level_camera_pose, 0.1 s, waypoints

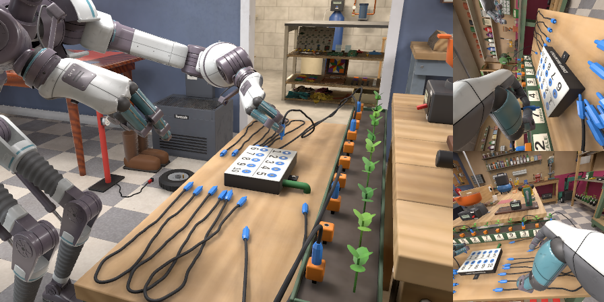R -147 214 659, 39 76 52, 81 -1 -59, 50, tips 22 10 153, 21 106 155, 9 54 92. L 146 315 949, 75 60 -29, 24 16 96, 0, tips 24 -42 133, 27 -68 136, 9 -56 79. Base. Camera 409, 0 37 93, 100 0 0
R463553415539576552581499441050t500500500i500500500m500500500 L536579487575560471524516596000t500500500i500500500m500500500 B500500500

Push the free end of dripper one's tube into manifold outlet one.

R463553414538576552581499441050t500499500m500500499 L537580485577556470527513595000t500493497i501506496m500501501
